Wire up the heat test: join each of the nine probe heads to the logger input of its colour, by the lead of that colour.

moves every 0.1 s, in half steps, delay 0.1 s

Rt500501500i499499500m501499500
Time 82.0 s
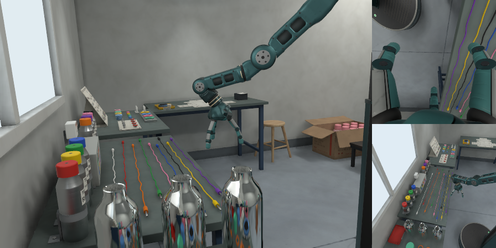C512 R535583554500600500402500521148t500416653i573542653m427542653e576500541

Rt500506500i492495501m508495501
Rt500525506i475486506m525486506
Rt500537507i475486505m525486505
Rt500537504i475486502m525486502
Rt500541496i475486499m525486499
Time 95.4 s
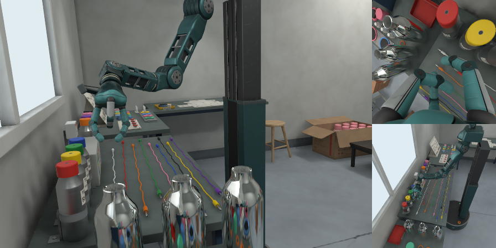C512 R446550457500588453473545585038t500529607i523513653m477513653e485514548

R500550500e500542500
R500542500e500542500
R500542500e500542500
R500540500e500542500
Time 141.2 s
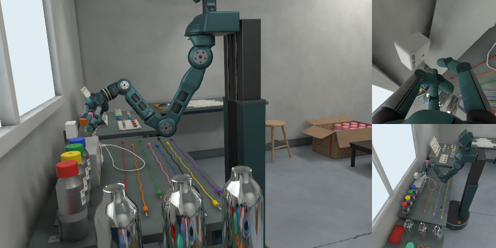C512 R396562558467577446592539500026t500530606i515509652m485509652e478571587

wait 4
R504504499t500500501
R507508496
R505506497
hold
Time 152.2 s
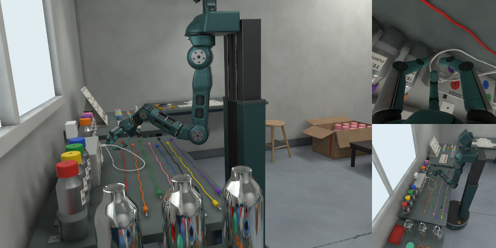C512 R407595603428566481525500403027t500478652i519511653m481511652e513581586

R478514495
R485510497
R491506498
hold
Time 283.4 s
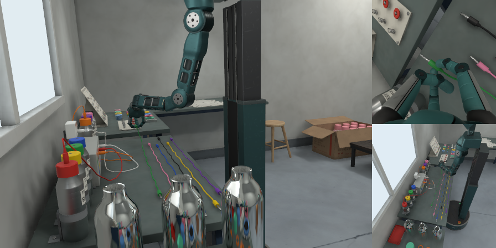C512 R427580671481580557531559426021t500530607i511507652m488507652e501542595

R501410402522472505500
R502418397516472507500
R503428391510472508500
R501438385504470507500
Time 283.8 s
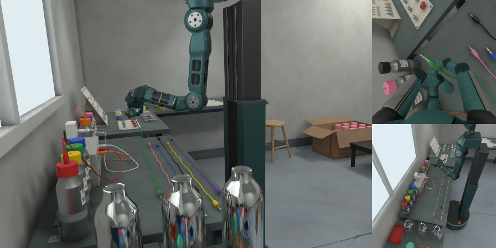C512 R426564653468572561541569440021t500530607i511507652m488507652e512544588

R502450379499466506500
R503462374495464503500
R505476372490462500500
R504486370487460499500
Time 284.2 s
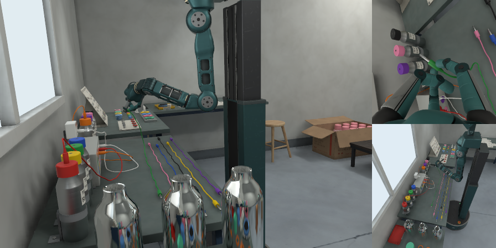C512 R426554626452572551552570450021t500530607i511507652m488507652e525544585

R508494369487458497500
R512500368488458492500
R514508370488456490500
R518512369488456490500
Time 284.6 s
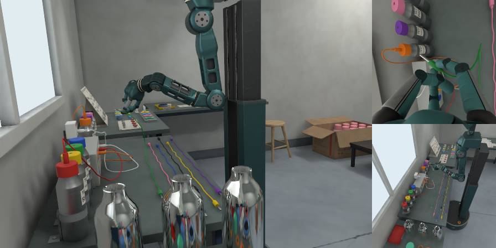C512 R428553595442578525569563465021t500530607i511507652m488507652e533543589

R523514370488456490500
R525516370488454490500
R523524372490454490500
R521532373494456489500
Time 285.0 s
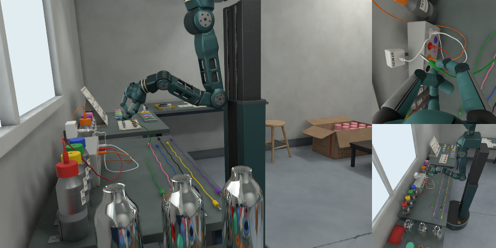C512 R433556567443582501582556486021t500530607i511507652m488507652e533543594

R514546376499456488500
R503560383504460489500
R490578398508466490500
R480588416510474492500
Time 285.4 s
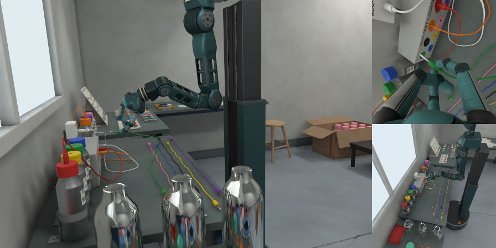C512 R433568542452587489586549511021t500530607i511507652m488507652e526544591

R475588442509482494500
R478578464505490497500
R486558481502494498500
R492538492
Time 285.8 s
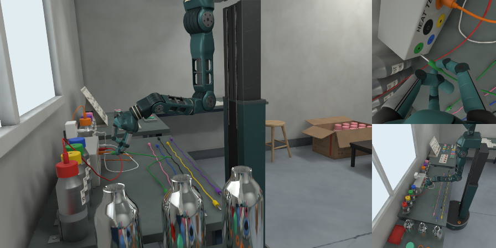C512 R429584533456589489586546522021t500530607i511507652m488507652e520544587

R495520497
R498508498
hold
hold
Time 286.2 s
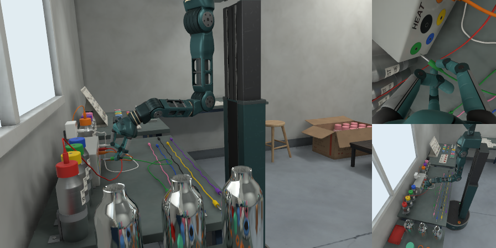C512 R429587533456589489586546522021t500530607i511507652m488507652e520544586

hold
hold
hold
hold
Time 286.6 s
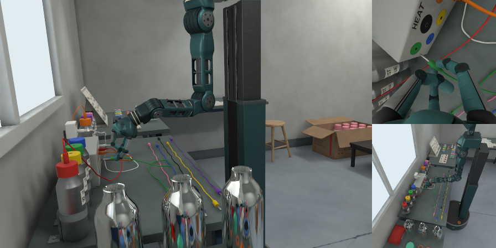C512 R429587533456589488586546522021t500530607i511507652m488507652e520544586

hold
hold
hold
hold
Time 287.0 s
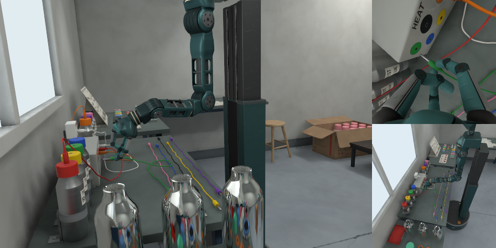C512 R429587533456589488586546522021t500530607i511507652m488507652e520544586

hold
hold
hold
hold
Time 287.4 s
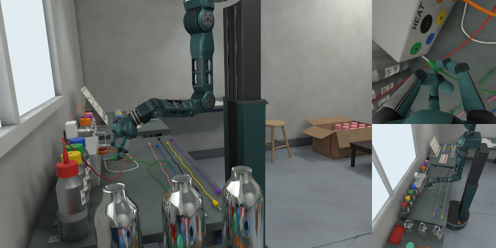C512 R429587533456589488586546522021t500530607i511507652m488507652e520544586

hold
hold
hold
hold
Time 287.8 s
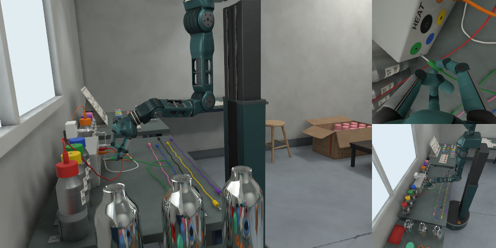C512 R429587533456589488586546522021t500530607i511507652m488507652e520544586

R490506500
R482510500
R479508496
R483502496
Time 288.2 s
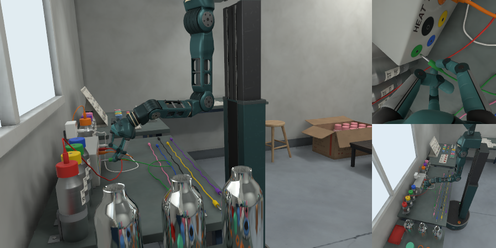C512 R426588533456589488586546522021t500530607i511507652m488507652e518544585

R487500497
R489498496
R489498496
R491498498
